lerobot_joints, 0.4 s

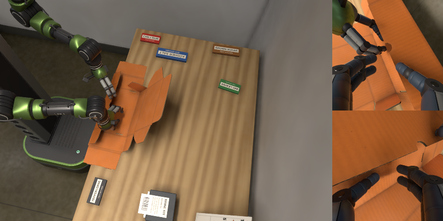R joints -16 0 87 -7 -81 -67, 482 -46 31, 18 57 -80, 0 82 58, 31, tips 0 -23 145, 12 24 147, -12 24 147. L joints -20 -15 107 4 -83 -26, 428 36 83, 53 -54 -65, -46 46 -76, 34, tips 0 23 144, 12 -27 146, -12 -28 146. Torso joints 719. Base. Camera 783 -508 1200, -6 42 -91, 98 21 2
{"right_j1.pos": -16.0, "right_j2.pos": 0.2, "right_j3.pos": 86.7, "right_j4.pos": -7.0, "right_j5.pos": -80.8, "right_j6.pos": -67.3, "right_grip.pos": 24, "right_thumb_x.pos": 0.0, "right_thumb_y.pos": -23.3, "right_thumb_z.pos": 144.6, "right_index_x.pos": 11.5, "right_index_y.pos": 24.4, "right_index_z.pos": 147.0, "right_middle_x.pos": -11.5, "right_middle_y.pos": 24.4, "right_middle_z.pos": 147.0, "left_j1.pos": -20.1, "left_j2.pos": -15.2, "left_j3.pos": 106.8, "left_j4.pos": 4.2, "left_j5.pos": -83.3, "left_j6.pos": -25.6, "left_grip.pos": 27, "left_thumb_x.pos": 0.0, "left_thumb_y.pos": 23.2, "left_thumb_z.pos": 144.1, "left_index_x.pos": 11.5, "left_index_y.pos": -27.4, "left_index_z.pos": 146.4, "left_middle_x.pos": -11.5, "left_middle_y.pos": -27.6, "left_middle_z.pos": 146.4, "t1.pos": 719.3, "forward.pos": 0.0, "left.pos": 0.0, "turn_left.pos": 0.0}

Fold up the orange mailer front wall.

{"right_j1.pos": -15.9, "right_j2.pos": 0.3, "right_j3.pos": 84.6, "right_j4.pos": -6.9, "right_j5.pos": -79.0, "right_j6.pos": -67.2, "right_grip.pos": 52, "right_thumb_x.pos": 0.0, "right_thumb_y.pos": -58.0, "right_thumb_z.pos": 146.5, "right_index_x.pos": 11.5, "right_index_y.pos": 24.5, "right_index_z.pos": 146.9, "right_middle_x.pos": -11.5, "right_middle_y.pos": 24.5, "right_middle_z.pos": 146.9, "left_j1.pos": -20.0, "left_j2.pos": -14.5, "left_j3.pos": 106.1, "left_j4.pos": 4.1, "left_j5.pos": -83.5, "left_j6.pos": -25.7, "left_grip.pos": 29, "left_thumb_x.pos": 0.0, "left_thumb_y.pos": 26.9, "left_thumb_z.pos": 145.1, "left_index_x.pos": 11.5, "left_index_y.pos": -27.8, "left_index_z.pos": 146.3, "left_middle_x.pos": -11.5, "left_middle_y.pos": -27.7, "left_middle_z.pos": 146.3, "t1.pos": 718.1, "forward.pos": 0.0, "left.pos": 0.0, "turn_left.pos": 0.0}
